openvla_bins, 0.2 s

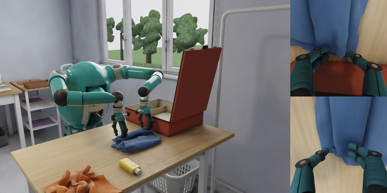R -153 232 1448, 4 98 21, 66 13 -74, 48, tips 0 -34 146, 12 32 146, -12 32 146. L 3 198 1573, 5 98 21, -66 -13 74, 48, tips 0 34 145, 12 -32 147, -12 -32 146. Base. Camera 624, -1 -97 -25

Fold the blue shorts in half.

125 121 130 128 128 128 114 128 128 128 128 128 128 128 128 128 125 122 130 128 128 128 114 128 128 128 128 128 128 128 128 128 128 128 128
